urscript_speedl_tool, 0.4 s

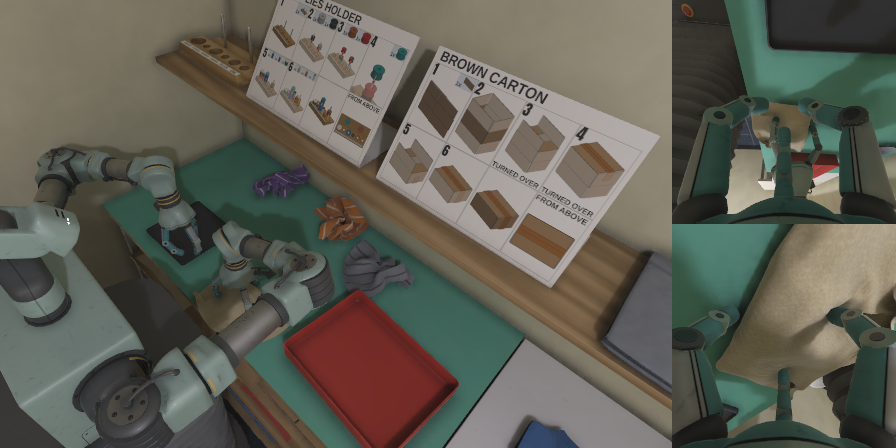R -203 1026 704, 0 100 0, -55 0 -84, 109, tips 0 -63 147, 53 31 147, -55 32 147. L -353 943 806, 22 96 -19, 19 15 97, 39, tips 0 27 146, 24 -14 147, -24 -14 147. Base. Camera 1043, 4 71 70, 100 -6 0

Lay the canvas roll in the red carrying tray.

speedl(in_tool([0.000, -0.009, 0.001, 0.00, 0.00, 0.00]), a=5) # right
rq_move(82) # right
set_thumb([0.000, 0.013, 0.000]) # right
set_index([-0.013, -0.008, 0.000]) # right
set_middle([0.011, -0.006, 0.000]) # right
speedl(in_tool([0.000, 0.000, 0.000, 0.00, 0.00, 0.00]), a=5) # left
rq_move(184) # left
set_thumb([0.000, 0.000, 0.000]) # left
set_index([0.000, 0.000, 0.000]) # left
set_middle([0.000, 0.000, 0.000]) # left
set_base([0.000, 0.000, 0.000])
